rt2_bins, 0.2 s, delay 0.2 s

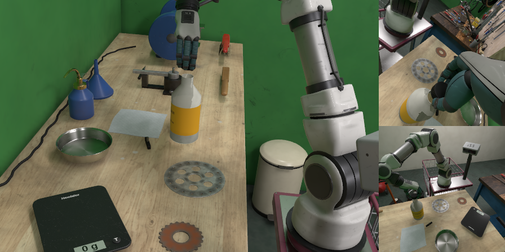R 627 -454 241, 0 0 -100, -10 100 0, 33, tips 15 23 124, 21 70 125, 3 72 125, -12 65 122. Camera 541 660 666, 6 -87 -49, -99 -10 6

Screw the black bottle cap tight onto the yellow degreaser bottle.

0 128 128 119 128 128 128 206 128 128 128 128 128 128 128 128 128 128 128 128
